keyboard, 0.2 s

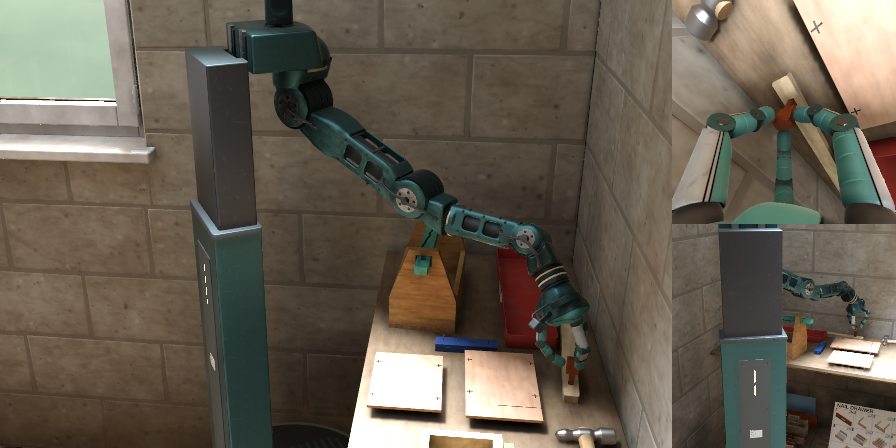R 448 841 1331, 25 96 -8, -26 15 95, 27, tips 0 -22 152, 19 11 152, -19 11 153. Base. Camera 921, -1 38 92, 100 1 0

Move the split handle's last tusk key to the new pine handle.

> r18
